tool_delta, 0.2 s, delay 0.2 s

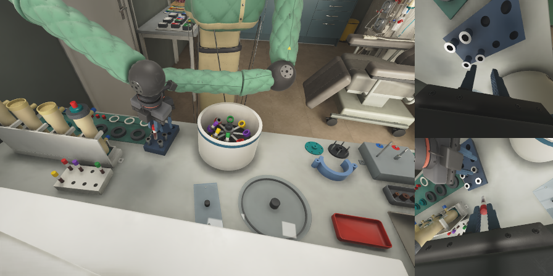R -178 441 482, -15 97 21, 89 23 -40, 15. L -176 560 607, 15 96 -22, 85 -1 52, 33. Base. Camera 1429, 0 72 70, 100 -1 0

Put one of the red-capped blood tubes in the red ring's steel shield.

R583560466510506500485 L510490515500497499500 B500500500
